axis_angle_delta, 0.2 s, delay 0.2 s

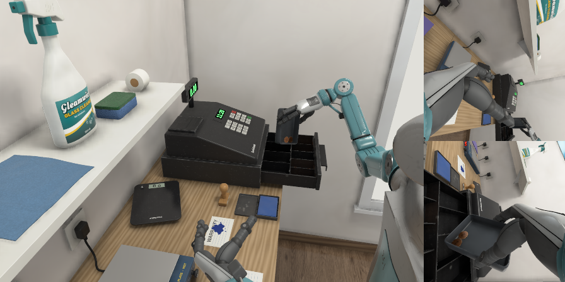R 364 -643 202, 57 -25 -78, 69 67 29, 96, tips 16 -13 122, 22 98 126, 5 97 126. L 476 47 293, -8 -98 17, -89 15 43, 96, tips 15 12 123, 21 -106 124, 4 -106 125. Camera 374 503 747, 23 -84 -49, -97 -24 -4

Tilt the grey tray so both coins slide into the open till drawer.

right position: -2.1 1.2 -0.8; rotation: -0.65 -0.76 -0.01 16.7; gripper: 8.1; thumb: -0.2 1.5 0.2; index: -0.2 -1.7 0.3; middle: 0.1 -1.4 0.0
left position: 0.0 0.0 0.0
